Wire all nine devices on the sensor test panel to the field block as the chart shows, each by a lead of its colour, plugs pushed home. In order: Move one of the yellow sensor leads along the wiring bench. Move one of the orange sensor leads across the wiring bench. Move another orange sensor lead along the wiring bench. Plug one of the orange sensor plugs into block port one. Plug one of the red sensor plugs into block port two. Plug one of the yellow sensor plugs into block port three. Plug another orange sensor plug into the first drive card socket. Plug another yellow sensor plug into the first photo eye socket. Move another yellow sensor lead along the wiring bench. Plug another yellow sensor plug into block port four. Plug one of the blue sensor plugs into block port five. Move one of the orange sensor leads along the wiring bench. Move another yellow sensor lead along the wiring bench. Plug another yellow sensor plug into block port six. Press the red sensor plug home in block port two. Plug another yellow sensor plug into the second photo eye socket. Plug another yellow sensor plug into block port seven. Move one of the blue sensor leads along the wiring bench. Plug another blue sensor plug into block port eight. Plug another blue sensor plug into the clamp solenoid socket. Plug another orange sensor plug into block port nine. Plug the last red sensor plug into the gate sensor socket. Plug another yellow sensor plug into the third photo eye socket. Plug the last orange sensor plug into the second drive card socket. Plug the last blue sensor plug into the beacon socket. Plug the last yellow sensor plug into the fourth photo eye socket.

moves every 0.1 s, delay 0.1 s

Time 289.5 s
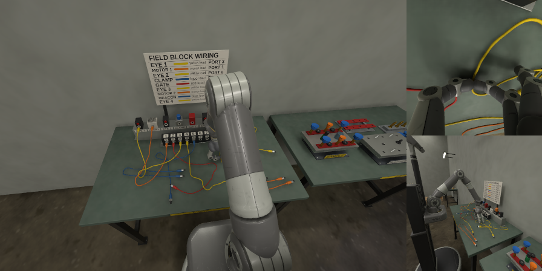C547 R527703391519598495596482524000t500488659i530595676m500506661r470595676e514556335 E492547

hold
hold
hold
hold
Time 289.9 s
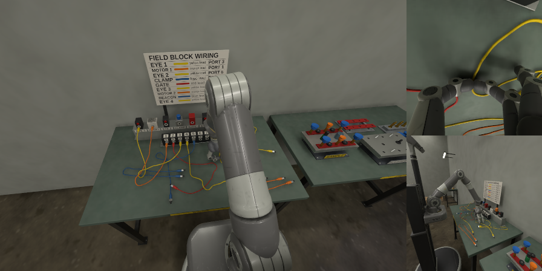C547 R527703391519598495596482524000t500488659i530595676m500506661r470595676e515556335 E492547

hold
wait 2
Rt500514490i500503499m500479484r500503499
Rt500504495i500514493m500493492r500514493
Rt500492498i500517491m500510497r500521487
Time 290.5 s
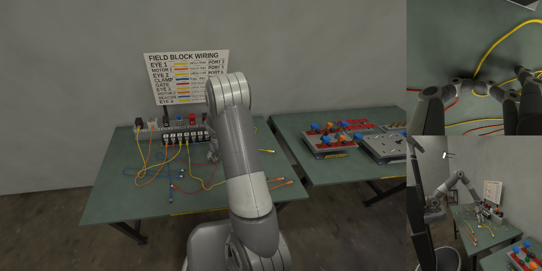C547 R527703391519598495596482524000t500488659i530597675m500506661r470597676e515556335 E492547

Rt500488499i500520487m500516499r500523484
Rt500486501i500516489m500517501r500516489
Rt500492501i500513490m500510502r500509493
Rt500497500m500503500r500505496
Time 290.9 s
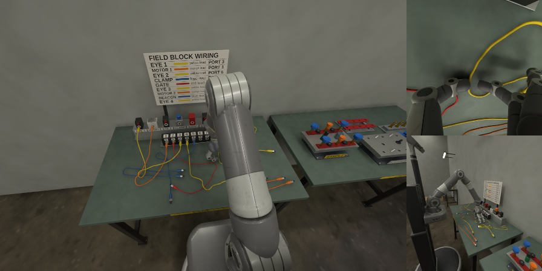C547 R527703391519598495596482524022t500477658i530619662m500522660r470622660e515556335 E492547

Rt500499501
R500496500
R501490501e507493496
R504478503500498500500e511488491
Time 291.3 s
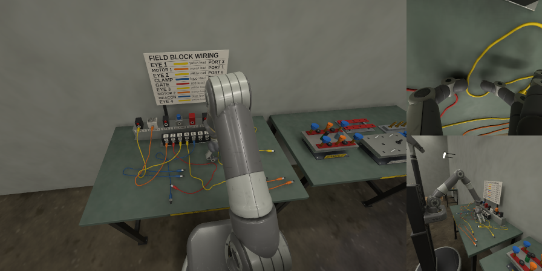C547 R527702391519598496596482524024t500475658i530624658m500523660r470625657e516555334 E492547

R510466505500495501500t500500499e512482484
R518458509500492501500e517480481
R526456513500490501500
R534462518500487501500
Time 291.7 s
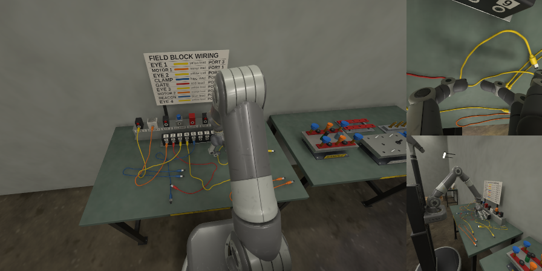C547 R533686394519598498593483532024t500475658i530624658m500523660r470625657e523546326 E492547

R541474522499484501500
R546487526499481502500
R550500528500480502500
R549510526500480502500
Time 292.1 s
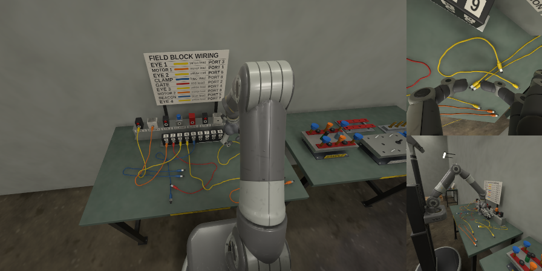C547 R552677404516599502582486556024t500475658i530624657m500523660r470625657e536547327 E492547

R544518524500482502500
R535521519501486502500
R524518512501490501500
R513511507501494500500
